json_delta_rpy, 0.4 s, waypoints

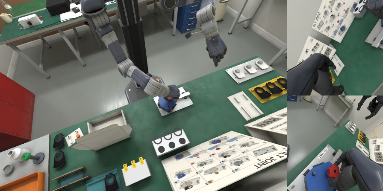R 519 30 76, 0 0 -100, -14 99 0, 18, tips 14 23 124, 15 68 125, 6 44 72, -10 40 64, -21 39 58. L 469 309 208, 7 34 -94, -98 20 0, 32, tips 15 -15 124, 15 -79 125, 6 -44 74, -10 -40 66, -21 -39 60. Base. Camera 869 -184 778, -51 9 -85, 34 93 -11

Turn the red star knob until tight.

{"right": {"position": {"x": 0.2, "y": 0.7, "z": 0.2}, "rotation": {"roll": -0.1, "pitch": 0.1, "yaw": -50.4}, "grip": 0.02, "thumb": {"thumb_x": 1.7, "thumb_y": 11.2, "thumb_z": -2.3}, "index": {"index_x": 1.3, "index_y": -12.3, "index_z": -3.0}, "middle": {"middle_x": 0.0, "middle_y": 0.0, "middle_z": -3.9}, "ring": {"ring_x": 0.1, "ring_y": -0.1, "ring_z": -4.7}, "little": {"little_x": 0.6, "little_y": 0.0, "little_z": -3.6}}, "left": {"position": {"x": 0.2, "y": 0.2, "z": 0.2}, "rotation": {"roll": -0.5, "pitch": -0.1, "yaw": 0.1}, "grip": 0.32, "thumb": {"thumb_x": 0.1, "thumb_y": 0.1, "thumb_z": 0.0}, "index": {"index_x": 0.1, "index_y": 0.6, "index_z": 0.0}, "middle": {"middle_x": 0.0, "middle_y": -0.2, "middle_z": -0.6}, "ring": {"ring_x": 0.0, "ring_y": 0.0, "ring_z": -0.9}, "little": {"little_x": 0.3, "little_y": 0.1, "little_z": 0.0}}, "base": {"forward": -0.3, "left": -0.5, "turn_left": 0.0}}
